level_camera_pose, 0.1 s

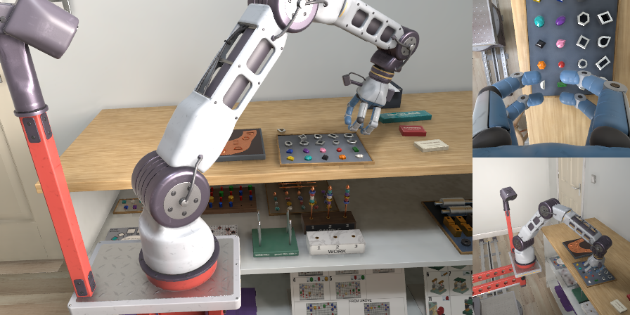R 307 434 1006, -34 94 2, 5 0 100, 24, tips 18 -20 130, 18 20 131, -18 20 131, -18 -20 130. Base. Camera 518, -2 45 89, 100 5 0
R577609501466594502505500600024t500500500i500500500m500500500r500500500 B500500500

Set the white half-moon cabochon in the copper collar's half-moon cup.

R577612502466594502505500600025
